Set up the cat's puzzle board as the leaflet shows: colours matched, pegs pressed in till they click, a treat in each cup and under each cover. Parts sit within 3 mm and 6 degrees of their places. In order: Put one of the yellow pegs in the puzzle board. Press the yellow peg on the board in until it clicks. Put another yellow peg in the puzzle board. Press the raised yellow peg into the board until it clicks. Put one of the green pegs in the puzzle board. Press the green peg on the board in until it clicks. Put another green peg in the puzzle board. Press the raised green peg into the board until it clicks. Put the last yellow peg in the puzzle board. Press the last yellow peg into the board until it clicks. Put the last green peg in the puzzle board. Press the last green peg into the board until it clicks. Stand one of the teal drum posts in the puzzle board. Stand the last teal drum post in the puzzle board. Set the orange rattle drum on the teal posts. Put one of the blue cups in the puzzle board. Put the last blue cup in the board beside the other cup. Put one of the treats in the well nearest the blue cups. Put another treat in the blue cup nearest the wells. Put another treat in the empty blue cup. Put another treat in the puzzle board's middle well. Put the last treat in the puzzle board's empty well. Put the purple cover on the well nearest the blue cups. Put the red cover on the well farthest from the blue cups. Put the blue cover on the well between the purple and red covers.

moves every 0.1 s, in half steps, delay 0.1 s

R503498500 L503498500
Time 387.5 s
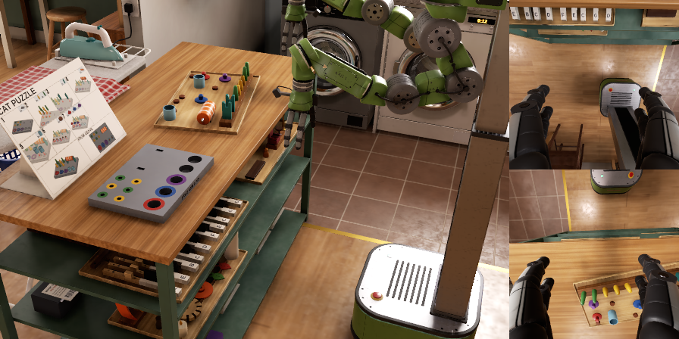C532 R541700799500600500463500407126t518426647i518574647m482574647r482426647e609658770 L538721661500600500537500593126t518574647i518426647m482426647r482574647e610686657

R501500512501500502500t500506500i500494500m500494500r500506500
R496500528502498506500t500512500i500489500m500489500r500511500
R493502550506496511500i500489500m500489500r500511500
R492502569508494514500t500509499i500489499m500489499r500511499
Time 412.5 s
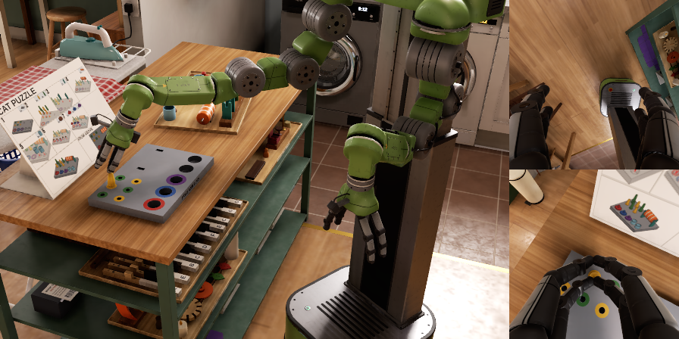C532 R396728623453588493485500599000t518493647i518505647m482505647r482493647e496674659 L561721532500600500441500581126t518574647i518426647m482426647r482574647e603686591

R501508502
R500512500i500493497
R500526500t500503498r500505497
R503540500
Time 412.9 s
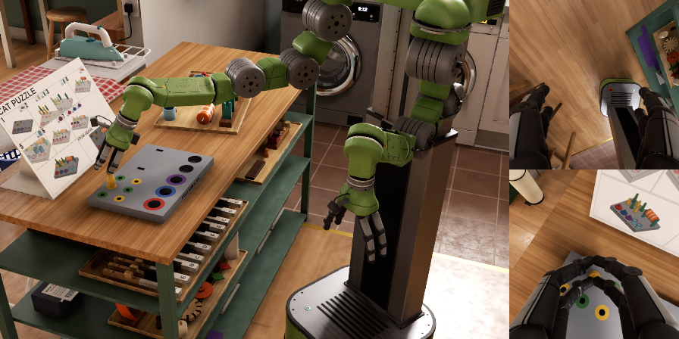C532 R395729623452588493485500599000t518493647i518505647m482505647r482492647e496675659 L561721532500600500441500581126t518574647i518426647m482426647r482574647e603686591

R504540502
R504532502i500494497
hold
hold
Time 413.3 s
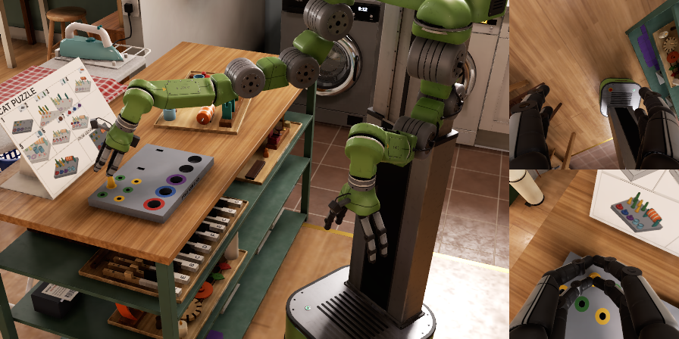C532 R395731623451587493485500599000t518493646i518505647m482505646r482491646e495675659 L561721532500600500441500581126t518574647i518426647m482426647r482574647e603686591

R507512502t500501499i500497498m500496499r500504499
R507490502t500491500i500509500m500507501r500495500
R504468502t500481500i500521500m500519501r500484500
R505450506500500500500t500479500i500524500m500522500r500481500e501476502 Le500502500
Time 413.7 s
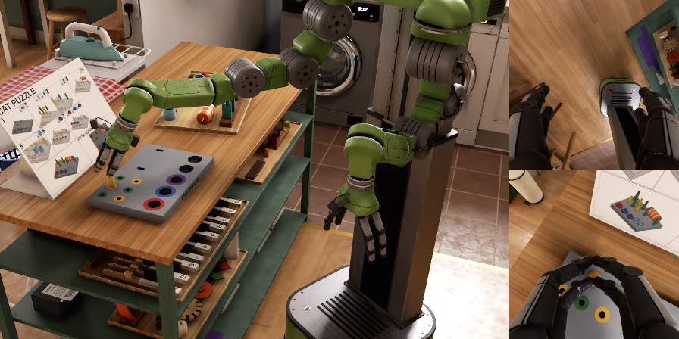C532 R395730623453588493486500599000t518491646i518506646m482506646r482491646e495675659 L560721532500600500441500581126t518574647i518426647m482426647r482574647e603686590

R513458533500506497500t500486500
R521474564502512496500i500509500
R526490591501518494500t500499500m500504500
R527494605502522493500
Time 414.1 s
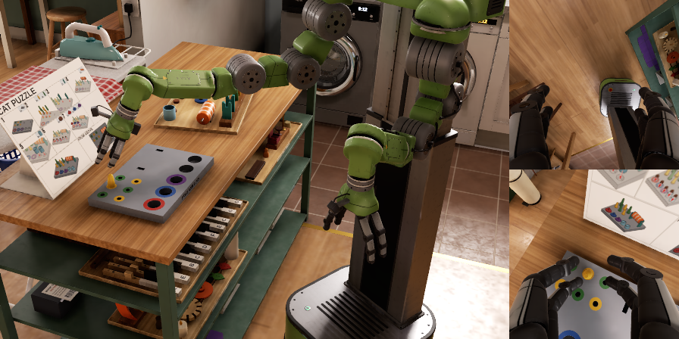C532 R397723630454589495489500599041t518471646i518528646m482526646r482473646e497673662 L561721532500600500441500581126t518574647i518426647m482426647r482574647e603686591

R527498608502524493500t500501500
R527498608502526493500
R529498608504526492500i500499500
R529496608504526492500
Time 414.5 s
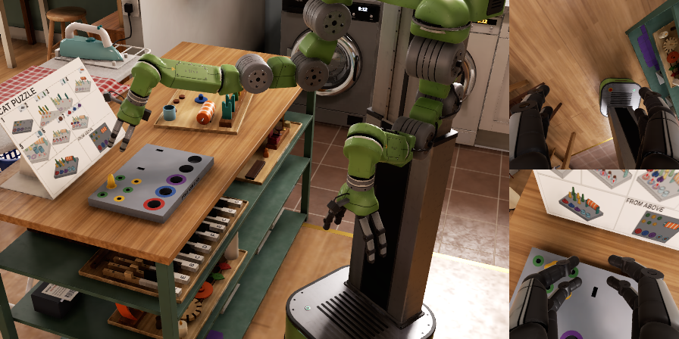C532 R402722652457590503506499600041t518471646i518529647m482528646r482472646e503676671 L560721532500600500441500581126t518574647i518426647m482426647r482574647e603686591

R529498608502528493500
R531498610502530493500
R531498610501530492500
R529498608501530492500
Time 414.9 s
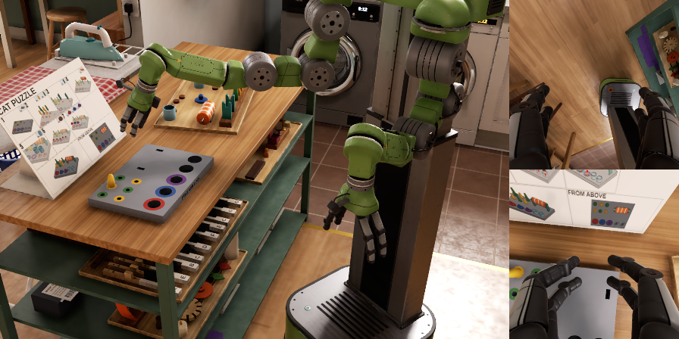C532 R409722675463592512525497597040t518472646i518528647m482528646r482472646e507678678 L561721532500600500441500581126t518574647i518426647m482426647r482574647e603686591

R529498608502530493500
R531496607501532494500
R534496607501532494500
R534496607502532496500
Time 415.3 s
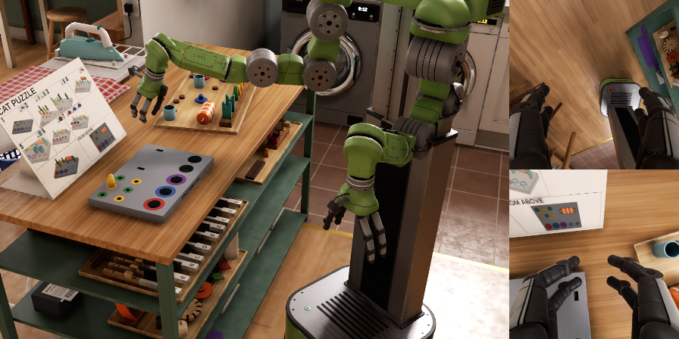C532 R415721697471594519545496589040t518472646i518528647m482528646r482472646e509678686 L560721532500600500441500581126t518574647i518426647m482426647r482574647e603686591

R535498606502534496500
R537498605500534497500
R540496603500534497500
R543496603500534497500
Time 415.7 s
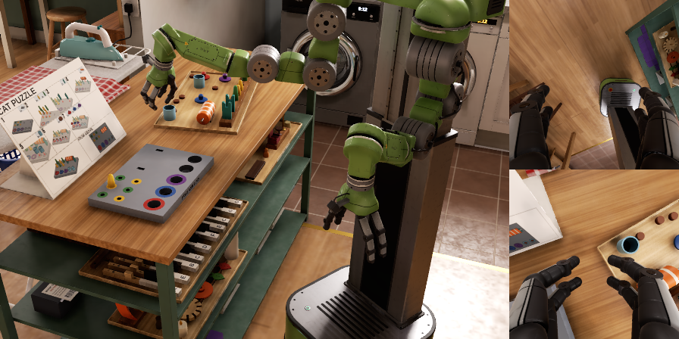C532 R422721720478594525565495576040t518472646i518528647m482528646r482472646e511677693 L561721532500600500441500581126t518574647i518426647m482426647r482574647e603686591

R546496601500534497500
R549498598500534497500
R554498597500534497500
R557498595502534499500
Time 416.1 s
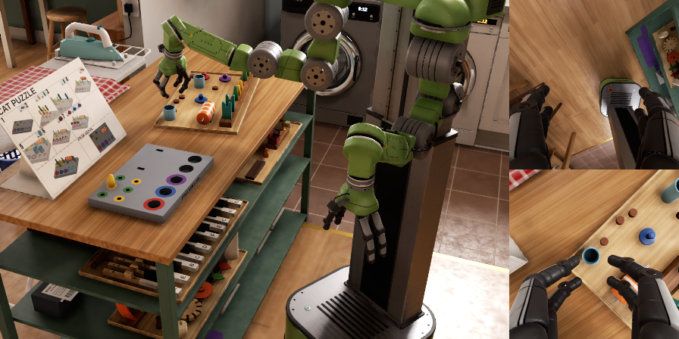C532 R432721741487595529582494557040t518472646i518528647m482528646r482472646e512677700 L560721532500600500441500581126t518574647i518426647m482426647r482574647e603686591

R562498591500534500500
R568500589500534500500
R574500584501536502500
R579500578501536502500
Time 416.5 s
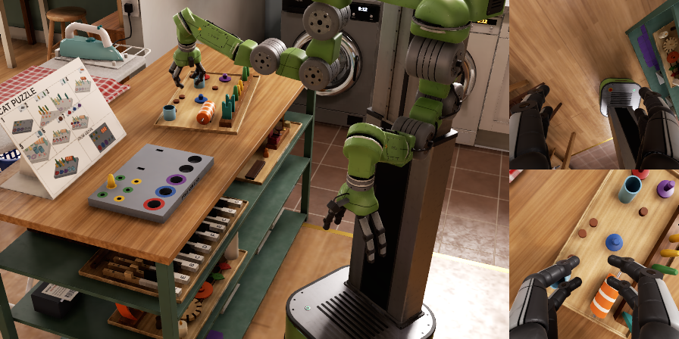C532 R445721761495595531593494535040t518472646i518528647m482528646r482472646e515677707 L560721532500600500441500581126t518574647i518426647m482426647r482574647e603686590

R584502572501534502500
R589504568502534503500
R593508560502536503500
R596510553502534503500
